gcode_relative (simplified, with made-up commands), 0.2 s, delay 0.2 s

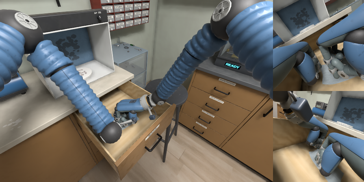R 551 90 678, -15 32 -94, 35 90 25, 0, tips 37 70 129, 34 66 194, 11 70 119, -18 64 107. L 558 183 680, 27 9 -96, -74 -61 -27, 0, tips 37 -70 129, 32 -77 198, 10 -70 120, -19 -64 107. Camera 105 -1 1324, 77 -2 -64, -2 -100 0

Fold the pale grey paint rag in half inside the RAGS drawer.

T1 G91 G1 X7.7 Y-3.3 Z16.9
T1 M100 (index) -1.7 8.0 3.5
T2 G91 G1 X0.3 Y0.7 Z3.3
